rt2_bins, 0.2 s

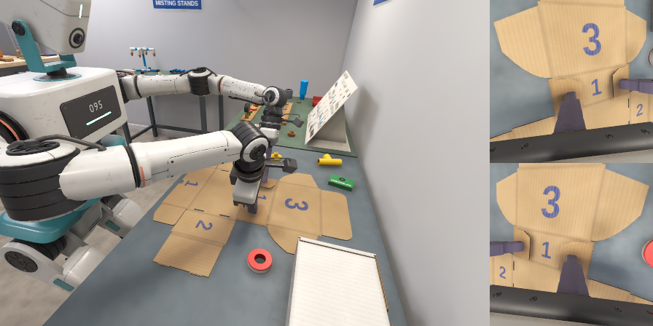R 588 -75 822, 5 34 -94, -14 -93 -34, 0. L 610 72 822, -5 -34 -94, -13 -93 34, 0. Base. Camera 612 -553 1255, -9 85 -52, 99 12 3

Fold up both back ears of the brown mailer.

0 128 128 125 128 128 128 255 128 128 126 128 128 128 254 128 128 128
